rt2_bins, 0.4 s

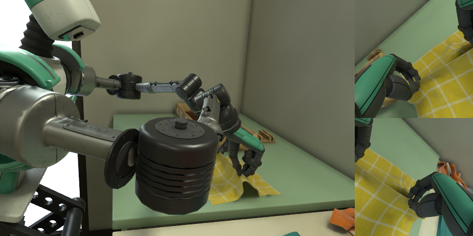R 582 -65 55, -2 -1 -100, 100 5 -2, 0, tips 17 45 122, 24 58 124, 6 55 124, -10 43 56, -22 42 51. L 576 93 55, -1 0 -100, -100 -4 1, 0, tips 17 -44 122, 24 -57 124, 6 -54 123, -10 -43 56, -22 -42 51. Base. Camera 261 -689 377, 22 94 -26, 98 -21 4

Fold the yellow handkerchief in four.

0 117 127 145 127 130 128 255 128 128 128 128 128 128 128 128 128 128 128 128 128 128 128 117 128 144 127 131 129 255 128 128 128 128 128 128 128 128 128 128 128 128 128 128 128 128 128 128
